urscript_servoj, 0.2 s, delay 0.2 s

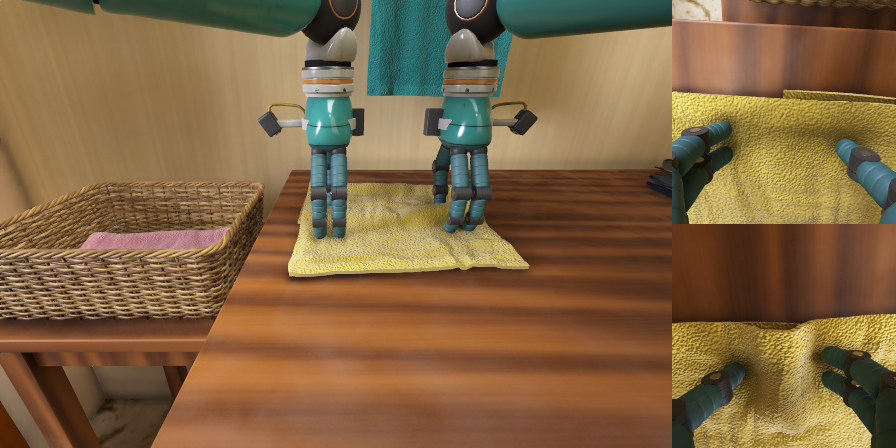R joints 95 49 -65 80 -100 89 51, 588 -155 800, 2 -1 -100, -100 0 -2, 64, tips 0 -42 145, 12 39 147, -12 40 147. L joints 104 30 -72 67 -97 86 59, 585 8 800, 2 -1 -100, 100 0 2, 87, tips 0 53 145, 12 -51 147, -12 -51 146. Torso joints 396. Base. Head 0 24. Camera 189 0 957, 91 0 -41, 0 -100 0
servoj([1.6536, 0.8520, -1.1325, 1.3943, -1.7446, 1.5508, 0.8839]) # right
rq_move(125) # right
set_thumb([0.000, -0.042, 0.145]) # right
set_index([0.012, 0.039, 0.147]) # right
set_middle([-0.012, 0.040, 0.147]) # right
servoj([1.8202, 0.5181, -1.2651, 1.1634, -1.7009, 1.4955, 1.0290]) # left
rq_move(79) # left
set_thumb([0.000, 0.053, 0.145]) # left
set_index([0.012, -0.051, 0.147]) # left
set_middle([-0.012, -0.051, 0.146]) # left
set_torso([0.396])
set_base([0.000, 0.000, 0.0000])
set_head([0.0016, 0.4190])

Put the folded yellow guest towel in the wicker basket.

servoj([1.6516, 0.8480, -1.1350, 1.3870, -1.7456, 1.5486, 0.8800]) # right
rq_move(193) # right
set_thumb([0.000, -0.019, 0.141]) # right
set_index([0.012, 0.021, 0.144]) # right
set_middle([-0.012, 0.021, 0.144]) # right
servoj([1.8169, 0.5144, -1.2675, 1.1572, -1.7029, 1.4917, 1.0264]) # left
rq_move(119) # left
set_thumb([0.000, 0.048, 0.145]) # left
set_index([0.012, -0.045, 0.146]) # left
set_middle([-0.012, -0.045, 0.146]) # left
